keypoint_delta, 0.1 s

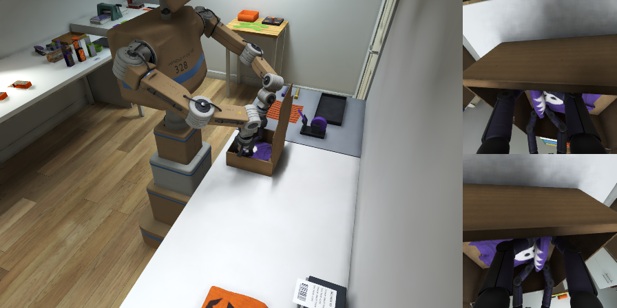R 54 917 1083, -5 94 35, -93 -17 32, 2, tips 0 -7 145, 0 12 149. L 99 918 1189, -28 94 -21, 89 17 -43, 3, tips 0 6 145, 0 -14 149. Base. Camera 947, 0 64 76, 100 0 0

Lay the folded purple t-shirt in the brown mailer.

R501498499495498502503499499t500524486i500459474 L501497500494499503502501499t500476486i500540475 B500500500
